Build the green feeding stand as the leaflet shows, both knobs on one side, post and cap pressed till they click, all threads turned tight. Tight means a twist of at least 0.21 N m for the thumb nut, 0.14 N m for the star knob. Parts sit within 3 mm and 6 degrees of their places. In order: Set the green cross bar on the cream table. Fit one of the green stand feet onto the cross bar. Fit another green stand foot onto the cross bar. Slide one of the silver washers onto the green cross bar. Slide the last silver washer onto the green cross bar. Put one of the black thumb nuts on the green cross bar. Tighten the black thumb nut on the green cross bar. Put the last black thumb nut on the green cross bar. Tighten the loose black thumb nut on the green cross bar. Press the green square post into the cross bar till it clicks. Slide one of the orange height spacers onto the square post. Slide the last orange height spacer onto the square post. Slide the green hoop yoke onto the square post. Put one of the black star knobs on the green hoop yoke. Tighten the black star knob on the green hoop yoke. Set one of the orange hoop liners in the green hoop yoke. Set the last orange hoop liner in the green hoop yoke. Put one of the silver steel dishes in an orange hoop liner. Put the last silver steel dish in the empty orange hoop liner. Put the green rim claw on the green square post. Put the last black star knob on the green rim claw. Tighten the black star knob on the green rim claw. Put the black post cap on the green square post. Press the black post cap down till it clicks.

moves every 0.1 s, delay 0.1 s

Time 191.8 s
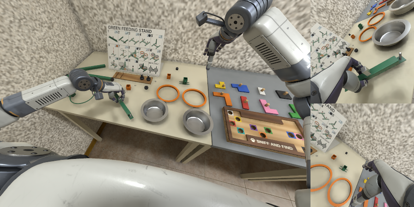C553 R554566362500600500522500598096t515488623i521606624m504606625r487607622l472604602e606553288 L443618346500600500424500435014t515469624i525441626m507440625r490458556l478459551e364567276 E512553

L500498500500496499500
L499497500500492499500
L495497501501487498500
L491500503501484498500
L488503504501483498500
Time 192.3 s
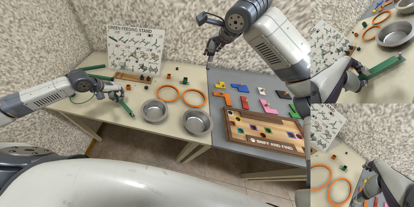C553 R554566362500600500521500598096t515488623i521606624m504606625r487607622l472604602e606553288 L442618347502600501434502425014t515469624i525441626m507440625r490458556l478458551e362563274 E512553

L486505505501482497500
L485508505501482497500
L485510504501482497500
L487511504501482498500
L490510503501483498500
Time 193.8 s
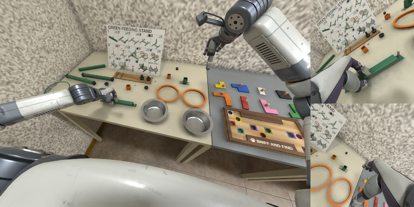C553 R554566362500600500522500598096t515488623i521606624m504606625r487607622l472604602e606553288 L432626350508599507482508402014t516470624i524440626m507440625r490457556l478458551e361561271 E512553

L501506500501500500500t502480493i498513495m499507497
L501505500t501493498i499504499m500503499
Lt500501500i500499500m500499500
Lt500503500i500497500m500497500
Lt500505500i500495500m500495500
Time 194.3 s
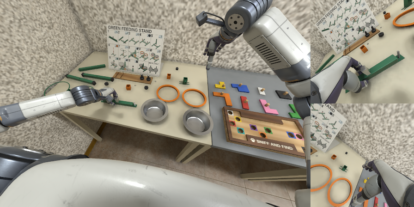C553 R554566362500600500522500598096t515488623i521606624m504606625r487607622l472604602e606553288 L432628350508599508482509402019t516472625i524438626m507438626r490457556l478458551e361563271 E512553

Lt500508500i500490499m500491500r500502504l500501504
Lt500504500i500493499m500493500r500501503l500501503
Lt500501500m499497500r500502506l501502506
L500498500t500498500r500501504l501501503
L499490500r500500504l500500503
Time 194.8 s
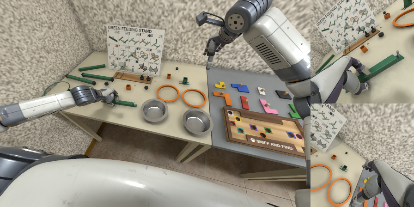C553 R554566362500600500522500598096t515488623i521606624m504606625r487607622l472604602e606553288 L432628350508599508482509402032t516477625i524430625m506430625r490459562l478461557e361563271 E512553

L499481499i500501500r500500502l500500502
L499477499t499500500r500500502
L500478499r500500502l501500501
L500487500r500500502l501500501
L500496500r500501501
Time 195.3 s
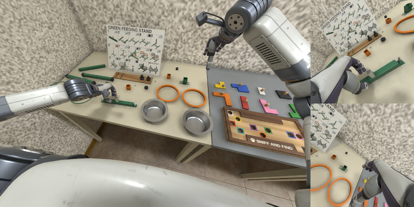C553 R554566362500600500522500598096t515488623i521606624m504606625r487607622l472604602e606553288 L432618350508599508482509402030t515476624i524431625m506431625r490459565l479461559e360555271 E512553

hold
L500500500
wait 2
L496494505499500501500t500504500i500496500m500496500
L490488512
L480485524499501501500
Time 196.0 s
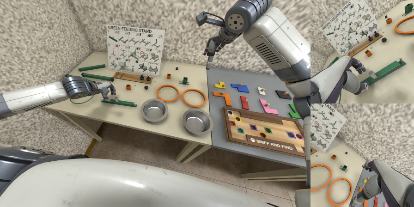C553 R554566362500600500522500598096t515488623i521606624m504606625r487607622l472604602e606553288 L430615352507600507482508402036t515479625i524428625m506428625r490460566l479461559e360554271 E512553

L471486535499501502500
L466488541499501502500
L465491542499501501500
L465494542499501501500e510524516
L465496542499500502500
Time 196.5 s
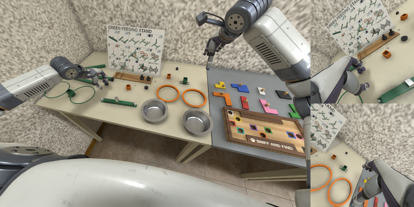C553 R554566362500600500521500598096t515488623i521606624m504606625r487607622l472604602e606553288 L412610373505600504480505402038t515480625i524427625m506427625r490460566l479461559e363564276 E512553

L465498542499500502500
L465500542
L464502542500501502500
L464505542499501502500
L465510541499501502500
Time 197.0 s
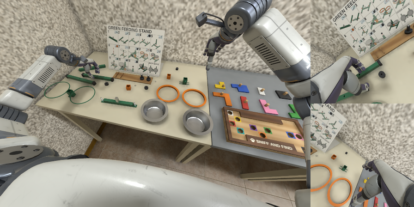C553 R554566362500600500522500598096t515488623i521606624m504606625r487607622l472604602e606553288 L393610396503600502478502402038t515480625i524427625m506427625r490460566l479461559e374575292 E512553

L468514538499501503500
L476518528
L486519516500500503500
L492513507
hold
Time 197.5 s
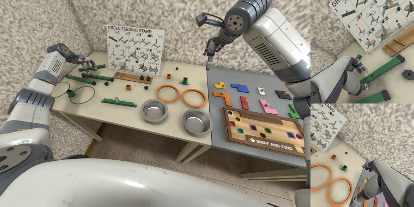C553 R554566362500600500522500598096t515488623i521606624m504606625r487607622l472604602e606553288 L382618409500600500477500403038t515480625i524427625m506427625r490460566l479461559e386576306 E512553

hold
hold
hold
hold
hold
L500509500
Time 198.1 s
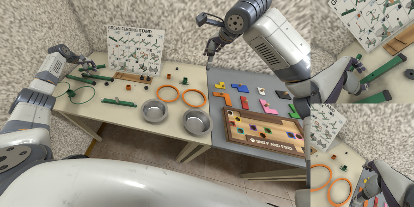C553 R554566362500600500522500598096t515488623i521606624m504606625r487607622l472604602e606553288 L382618409500600500477500403038t515480625i524427625m506427625r490460566l479461559e386576306 E512553

L501517501499500499500
L501518501
L501515500500500500500
L500514499
L500511500
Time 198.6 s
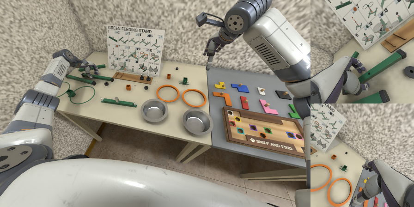C553 R554566362500600500522500598096t515488623i521606624m504606625r487607622l472604602e606553288 L382627409500600500477500403038t515480625i524427625m506427625r490460566l479461559e388579306 E512553

L500506500
hold
hold
Lt500493500i500504500m500505500
hold
Lt500494500i500504500m500505500
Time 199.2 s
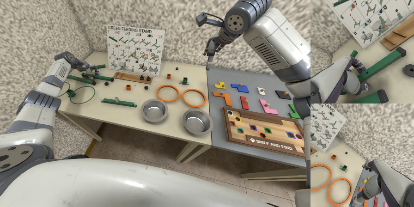C553 R554566362500600500522500598096t515488623i521606624m504606625r487607622l472604602e606553288 L382628409500600500477500403032t515476625i524429625m506429626r490460566l479461559e388579306 E512553

Lt500495500i500504500m500505500
Lt500495500i500504500m500505500
Lt500496500i500504500m500506500
Lt500496500i500504500m500506500
Lt500500499i500504500m500501499
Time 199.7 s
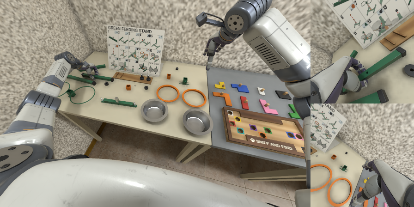C553 R554566362500600500522500598096t515488623i521606624m504606625r487607622l472604602e606553288 L382628409500600500477500403019t515470625i524435625m506437626r490460566l479461559e388579306 E512553

Li500505500m500500499
Lt500498499i499500500m500502499
Lt501488497i499503499m500506498r500500499l500500499
Lt502478493i498507497m500510496r500500497l500500497
Lt503473490i498511496m499513495
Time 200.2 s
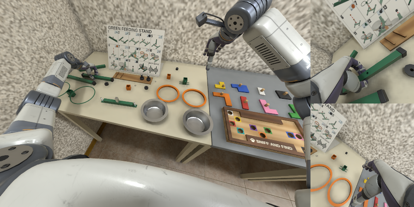C553 R554566362500600500522500598096t515488623i521606624m504606625r487607622l472604602e606553288 L382628409500600500477500403016t515469624i524438625m506438625r490460565l479461559e388579306 E512553

Li498511496r500500497l501500497
L500497501m499513494r500500497
L500489500l501499498
L500481500t502475491r500500497l500499498
L500477500
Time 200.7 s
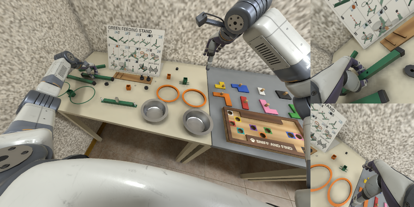C553 R554566362500600500522500598096t515488623i521606624m504606625r487607622l472604602e606553288 L382626409500600500477500403015t515468624i523438625m506439625r490460561l479460554e388578306 E512553

L500477500r500499497l500500498
L500486499
L500495500l500499498
hold
Lr500499499
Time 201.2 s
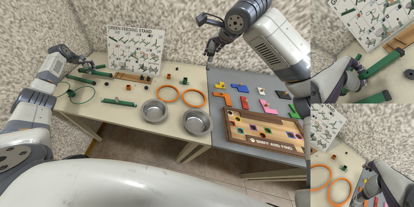C553 R554566362500600500522500598096t515488623i521606624m504606625r487607622l472604602e606553288 L382618409500600500477500403015t515468624i523438625m506439625r490459557l478459552e387576306 E512553

hold
hold
L501495499500504500500r499499499
L503490498500508500500
L508486494499513499500
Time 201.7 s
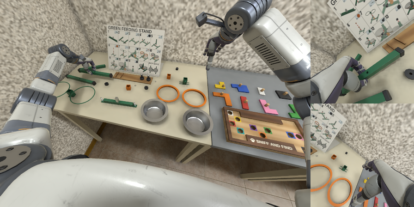C553 R554566362500600500522500598096t515488623i521606624m504606625r487607622l472604602e606553288 L382617409500600500473500404015t515468624i523438625m506439625r490458556l478459551e387575307 E512553

L514484490499516499500
L521483485500517500500
L526485480499518500500
L531487476499518499500e488501488
L536489474499518499500t501476491i499511496r500499500
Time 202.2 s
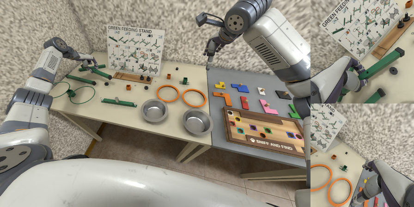C553 R554566362500600500521500598096t515488623i521606624m504606625r487607622l472604602e606553288 L393609402500600499445499416015t515468624i523438625m506439625r490458556l478459551e383575303 E512553

L540492471499517499500
L543493469499517499500
L543495469499517499500
L543497469498516499500
L543498468498515499500
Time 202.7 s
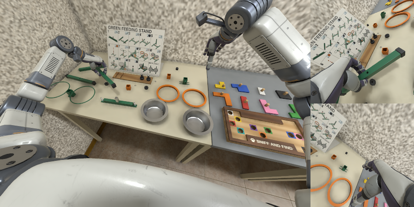C553 R554566362500600500521500598096t515488623i521606624m504606625r487607622l472604602e606553288 L415605385500600498421499438015t515468624i523438625m506439625r490457556l478459551e379577297 E512553

L542499468499515499500
L543501469499516499500
L544503469499516499500
L544505469499516499500e505506502
L543506469499517499500
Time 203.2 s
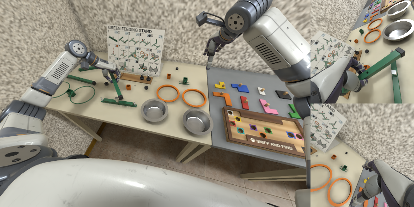C553 R554566362500600500522500598096t515488623i521606624m504606625r487607622l472604602e606553288 L439606368500600497407498464015t515468624i523438625m506439625r490457556l478459551e379581295 E512553

L540507471499518499500
L537510473499517499500
L533512476499517499500
L529513479499518500500
L522514484499518500500
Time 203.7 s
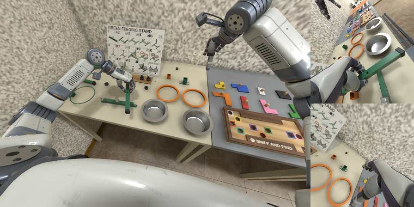C553 R554566362500600500522500598096t515488623i521606624m504606625r487607622l472604602e606553288 L459612353499600496400499497015t515468624i523438625m506439625r490457556l478459551e386587299 E512553

L516515489499516499500
L509513493499513499500
L504510497499510500500
Lt500476491m499513494
L500501500
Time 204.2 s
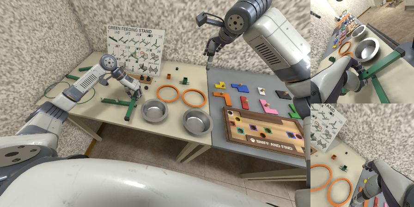C553 R554566362500600500522500598096t515488623i521606624m504606625r487607622l472604602e606553288 L465619349498600494402499522015t515468624i523438625m506439625r490457556l478459551e391590301 E512553

hold
hold
hold
hold
hold
L500503502499500499500
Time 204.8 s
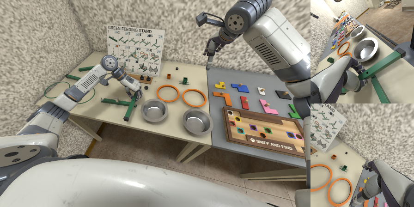C553 R554566362500600500522500598096t515488623i521606624m504606625r487607622l472604602e606553288 L465619349498600494402499522015t514468624i523438625m505439625r490457556l478459551e391590301 E512553

L500506503498499499500
L500507502
L500506501
hold
hold
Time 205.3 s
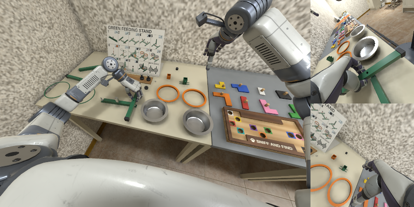C553 R554566362500600500522500598096t515488623i521606624m504606625r487607622l472604602e606553288 L465622350499600493402501521015t514468624i523438625m505439625r490457556l478459551e392591301 E512553

hold
L500505499
L500511499
L500512500
L500510500
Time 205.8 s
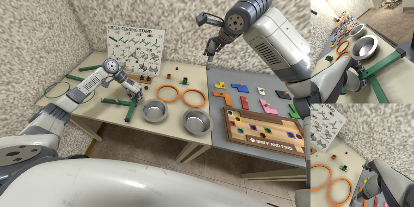C553 R554566362500600500522500598096t515488623i521606624m504606625r487607622l472604602e606553288 L465625350499600493402501521015t514468624i523438625m505439625r490457556l478459551e392593300 E512553

L500509500
L500509500t500482494i500508498m500510496
Lt500494498i500503499m500504498
Lt500501500i500499500m500499500
Lt500503500i499497500m500497500
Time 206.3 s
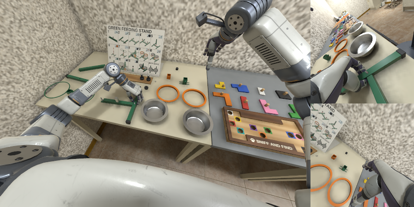C553 R554566362500600500522500598096t515488623i521606624m504606625r487607622l472604602e606553288 L465628350499600493402501521016t514469624i524438625m506438625r490457556l478459551e392594300 E512553

Lt500504500i499495500m500495500
Lt500509500i500491500m500491500r500501502l500500503
Lt501507500i501494500m500493500r500502506l500501503
Lt501504500r500501504l501502506
L500498500t501503500i500498500m501497500
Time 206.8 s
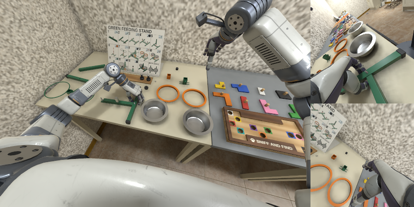C553 R554566362500600500522500598096t515488623i521606624m504606625r487607622l472604602e606553288 L465629350499600493402501521034t515478624i524429625m506429625r490459560l478459554e392594300 E512553

L500490501t500502500i500498500r500500502l500500503
L500481502l500500502
L500477502r500500502
L501479501r500500502
L500487501r500500502l501500501
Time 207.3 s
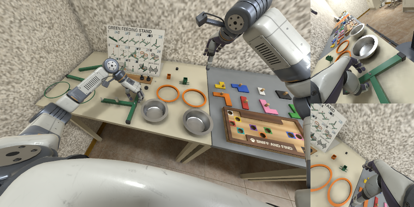C553 R554566362500600500522500598096t515488623i521606624m504606625r487607622l472604602e606553288 L465621350499600493402500521038t515480624i524427625m507426625r490459563l478461559e392591302 E512553

Lr500500502
L500500500
Lr500501501
Lr500501501
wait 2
L500484500
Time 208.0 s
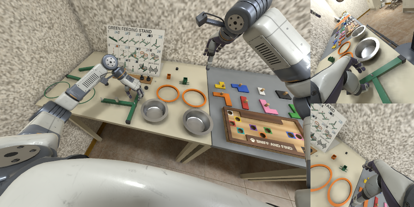C553 R554566362500600500522500598096t515488623i521606624m504606625r487607622l472604602e606553288 L465619350499600493402501521038t515480624i524427625m507426625r490460566l479461559e392591302 E512553

L500468500
L500462500
L500462500
L500462500
L500464500
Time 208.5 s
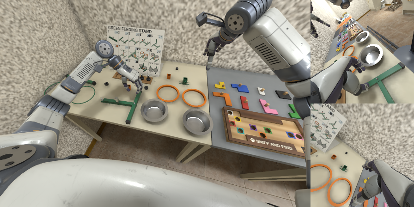C553 R554566362500600500522500598096t515488623i521606624m504606625r487607622l472604602e606553288 L465599350499600493402500521038t515480624i524427625m507426625r490460566l479461559e393584307 E512553

L500478500
hold
L500500500
hold
B500501500
B500510500
